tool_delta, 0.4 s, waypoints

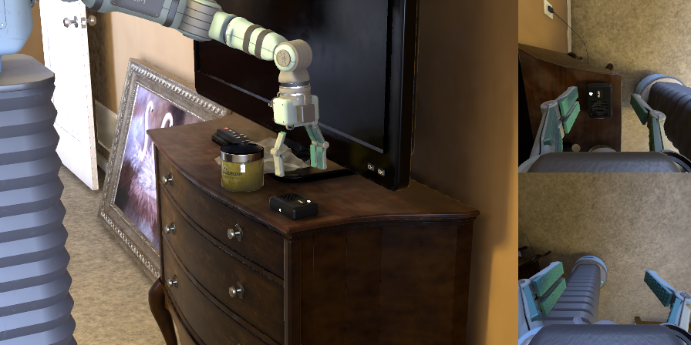R -552 363 1120, 0 100 0, -90 0 -43, 120. L 77 527 1732, 5 100 -5, -86 2 -51, 84. Camera 649, 0 30 95, 100 1 0

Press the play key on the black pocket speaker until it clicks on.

R501500500 L504517469498499500536
